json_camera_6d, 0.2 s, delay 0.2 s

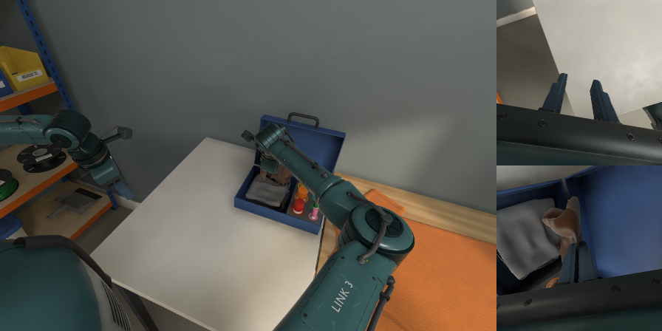R 91 -10 763, 19 25 95, 32 -93 18, 2. L -320 63 631, 15 64 75, 62 53 -58, 35. Base. Camera 605, 5 -77 -64
{"right": {"position": [0.091, -0.010, 0.763], "rotation": [-0.929, -0.269, 0.253, 0.318, -0.931, 0.177], "gripper": 0.002}, "left": {"position": [-0.320, 0.063, 0.631], "rotation": [0.770, -0.555, 0.315, 0.619, 0.531, -0.579], "gripper": 0.035}, "base": [0.000, 0.000, 0.000]}

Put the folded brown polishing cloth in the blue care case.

{"right": {"position": [0.079, 0.020, 0.765], "rotation": [-0.929, -0.272, 0.251, 0.322, -0.929, 0.185], "gripper": 0.001}, "left": {"position": [-0.320, 0.063, 0.631], "rotation": [0.770, -0.555, 0.315, 0.619, 0.531, -0.579], "gripper": 0.035}, "base": [0.000, 0.000, 0.000]}
